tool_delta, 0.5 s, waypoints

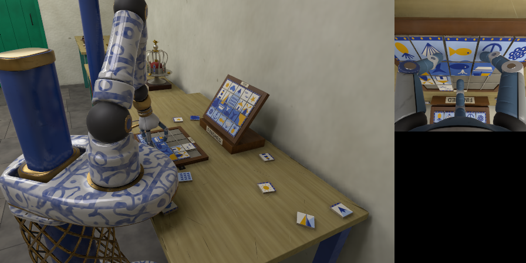R -160 582 985, 22 97 10, 5 -11 99, 75, tips 0 -45 147, 43 25 146, -37 21 146. Base. Camera 626, 2 47 88, 100 -4 0

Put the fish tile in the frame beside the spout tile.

R496502482500500500498t500500500i497498501m499501500 B500500500
